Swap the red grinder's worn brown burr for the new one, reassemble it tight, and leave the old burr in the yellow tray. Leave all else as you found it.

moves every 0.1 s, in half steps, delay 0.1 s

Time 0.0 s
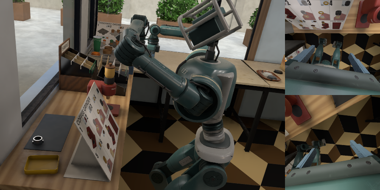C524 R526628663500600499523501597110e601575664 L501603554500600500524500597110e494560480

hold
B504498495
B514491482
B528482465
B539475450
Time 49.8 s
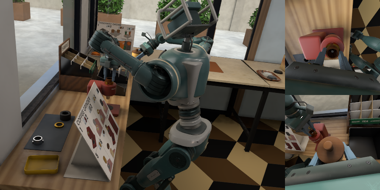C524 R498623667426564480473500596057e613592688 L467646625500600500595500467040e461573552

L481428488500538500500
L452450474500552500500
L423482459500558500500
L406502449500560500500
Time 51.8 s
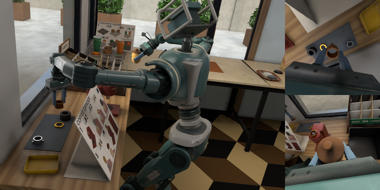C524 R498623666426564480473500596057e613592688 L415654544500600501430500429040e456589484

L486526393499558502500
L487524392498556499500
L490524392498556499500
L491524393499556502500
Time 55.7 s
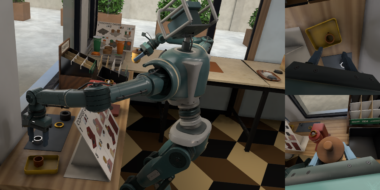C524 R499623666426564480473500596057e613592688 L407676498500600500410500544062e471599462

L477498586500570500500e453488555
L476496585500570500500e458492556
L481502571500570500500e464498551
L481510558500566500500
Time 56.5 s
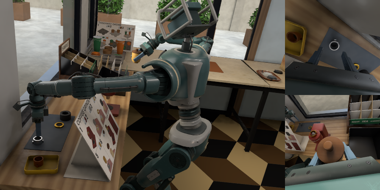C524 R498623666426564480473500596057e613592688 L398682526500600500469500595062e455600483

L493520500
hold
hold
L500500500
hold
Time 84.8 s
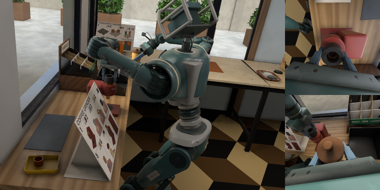C524 R499623667426564480473500596057e613592688 L468648625500600500406500535059e458581551

L498506496499606502500
L498506496500606503500
L498506496500606503500
L497506498500606503500
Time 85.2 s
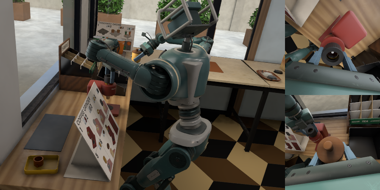C524 R499623667426564480473500596057e613592688 L468648625500600500459500591059e457584551

L497506498502606501500
L497506498502606501500e496506495
L497506498502606501500
L497506498502606501500
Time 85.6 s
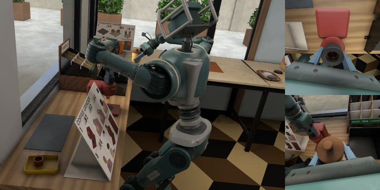C524 R499623666426564480473500596057e613592688 L468648625500600500534500594059e456586551

L497506498502606501500
L497506498502606501500
L498506499502600501500
L498506499500564500500
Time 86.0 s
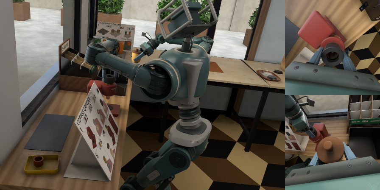C524 R499623666426564480473500596057e613592688 L468648625500600500590500544059e456588551

L498506499500524500500
hold
hold
L498502499
L498500499500500500510
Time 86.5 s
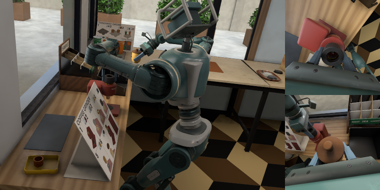C524 R499623666426564480473500596057e613592688 L468648625500600501597500526059e455589550

hold
hold
hold
L500498500500494500500
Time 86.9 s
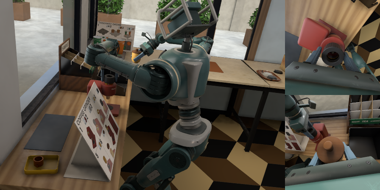C524 R499623666426564480473500596057e613592688 L468648625500600501597500526069e455589550

L500500500500456500500
L500500500500414500500
L500500500500392500500e503484500
L500500500501388498500
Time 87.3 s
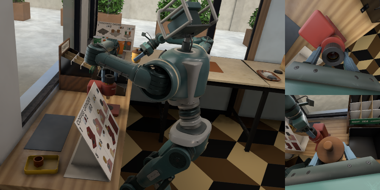C524 R498623666426564480473500596057e613592688 L467648625499600500578500563069e455588550

L500500500501390498500
L500500500500390500500
L500500500500388500500
L500500500500388500500
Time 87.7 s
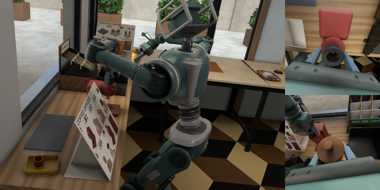C524 R498623666426564480473500596057e613592688 L467648625499600500506500600069e456586550

L500500500501390498500e504484501
L500500500501390498500
L500500500500390500500
L500500500498390499500
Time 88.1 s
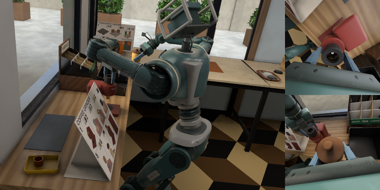C524 R499623666426564480473500596057e613592688 L467648625500600500431500573069e457583551

L500498500500388500500
L500500500500388500500
L500500500500390500500e508480503
L500500500501390498500
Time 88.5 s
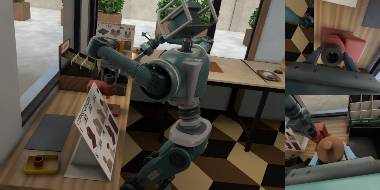C524 R499623666426564480473500596057e613592688 L467649625500600499400500499069e458580551

L500500500501390498500
L500500500500390500500
L500500500500388500500
L503500500500388500500
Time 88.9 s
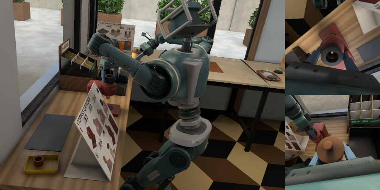C524 R498623666426564480473500596057e613592688 L467648625500600500433500426069e459577552

L500498500500390500500e512476504
L500500500500398500500
L500500500500434500500
L500500500
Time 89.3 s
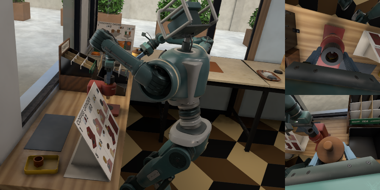C524 R499623666426564480473500596057e613592688 L467648625500600500502500400069e461572552

hold
L500500500500500500476
hold
hold
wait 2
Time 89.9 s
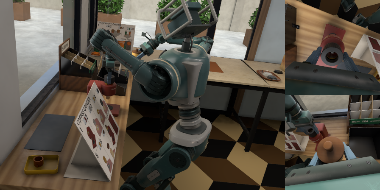C524 R499623666426564480473500596057e613592688 L468648625500600500507500400069e462572553

hold
hold
hold
L500500497500508500500
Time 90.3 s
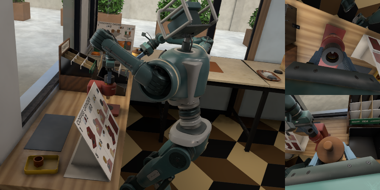C524 R499623667426564480473500596057e613592688 L467648625500600500507500400059e462572553

L500500497500546500500
L500500497500588500500
L500500497500608500500
L500500497500612500500
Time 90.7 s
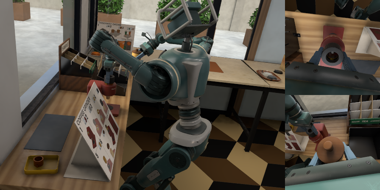C524 R498623667426564480473500596057e613592688 L468648625500600500475500403058e461574552

L500500497499612502500
L500500497499612502500e494514498
L500500497499612502500
L500500497499612502500
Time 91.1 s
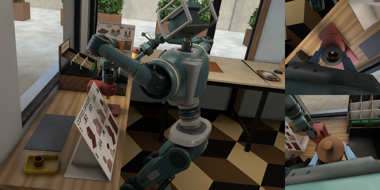C524 R498623667426564480473500596057e613592688 L468648625501600500412500452058e459578552

L498500496500612503500
L498500496500612503500
L498500496500612503500
L498500496500612503500e497508498
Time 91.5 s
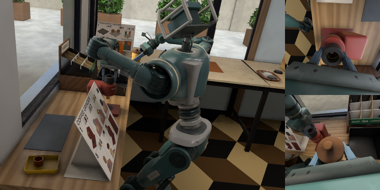C524 R499623667426564480473500596057e613592688 L468649625501600500405501532058e457582551

L497500498500614503500
L497500498500614503500
L497500498502612501500
L497500498502612501500
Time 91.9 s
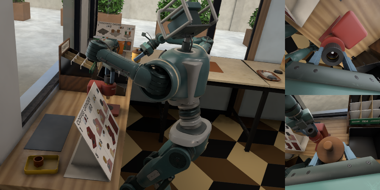C524 R499623667426564480473500596057e613592688 L468649625500600499459501591058e457584551

L497500498502612501500
L497500498502612501500e496504495
L498500499502612501500
L498500499503612500500
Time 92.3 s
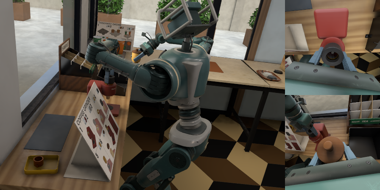C524 R499623667426564480473500596057e613592688 L468649625500600499539501592058e456587551

L498500499503612500500
L498500499503604500500
L498500499501566498500
L498500499501526498500
